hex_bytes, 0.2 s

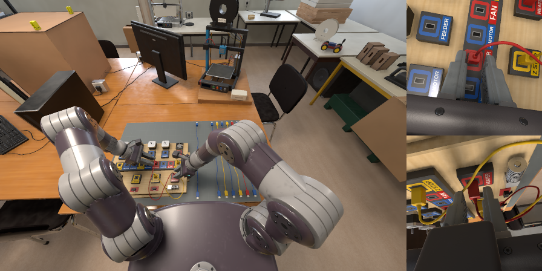R -132 679 292, -63 78 -3, 3 -1 -100, 24. L -273 681 362, 64 77 3, 3 1 -100, 23. Base. Camera 763, 0 79 62, 100 0 0

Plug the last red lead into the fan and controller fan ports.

7CE7C26D680B8857B0BFB8D97FE7167D878D7AFC20800800800
